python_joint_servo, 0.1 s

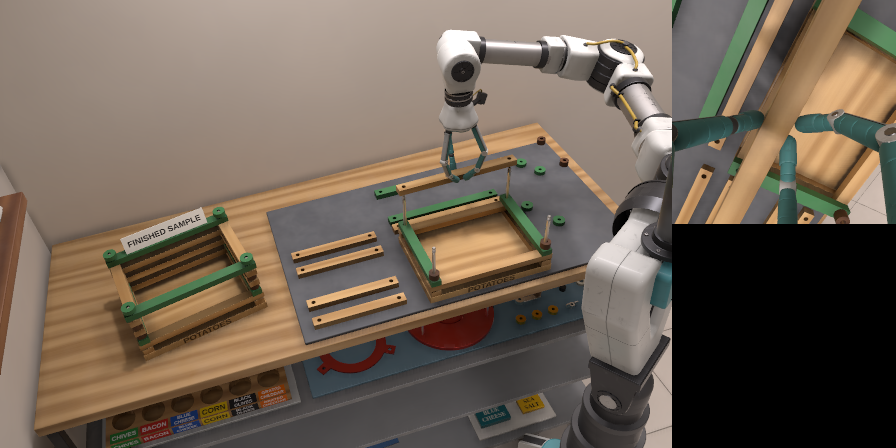R joints 100 52 -82 97 -85 103 81, 517 -214 195, -1 0 -100, -82 57 1, 22, tips 0 -26 199, 15 9 198, -5 7 200. Torso joints 312. Base. Camera -151 800 1144, 55 -50 -66, -74 -67 -11
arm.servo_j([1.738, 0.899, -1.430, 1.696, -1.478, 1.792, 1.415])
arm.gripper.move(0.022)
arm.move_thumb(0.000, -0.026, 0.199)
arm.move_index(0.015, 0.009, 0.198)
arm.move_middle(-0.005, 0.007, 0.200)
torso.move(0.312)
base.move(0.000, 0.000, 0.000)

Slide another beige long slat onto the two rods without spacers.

arm.servo_j([1.725, 0.894, -1.438, 1.695, -1.484, 1.787, 1.445])
arm.gripper.move(0.008)
arm.move_thumb(0.000, -0.021, 0.198)
arm.move_middle(-0.001, 0.001, 0.198)
